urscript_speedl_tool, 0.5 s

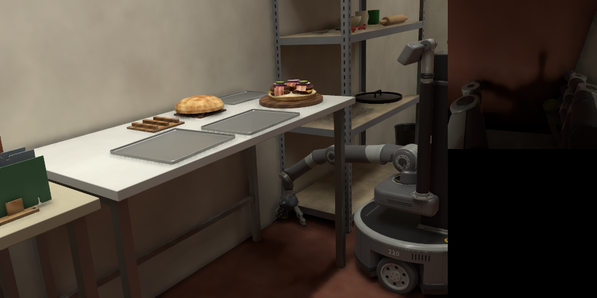R 303 1227 2603, 1 100 -1, -78 2 62, 152, tips 0 -93 176, 30 91 178, 0 91 178, -30 91 178. Base. Camera 1252, -2 28 96, 100 8 0

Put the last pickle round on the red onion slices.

speedl(in_tool([-0.014, -0.001, 0.000, 0.00, 0.00, 0.00]), a=5)
rq_move(0)
set_thumb([0.000, 0.000, 0.000])
set_index([0.000, 0.000, 0.000])
set_middle([0.000, 0.000, 0.000])
set_ring([0.000, 0.000, 0.002])
set_base([0.000, 0.000, 0.000])
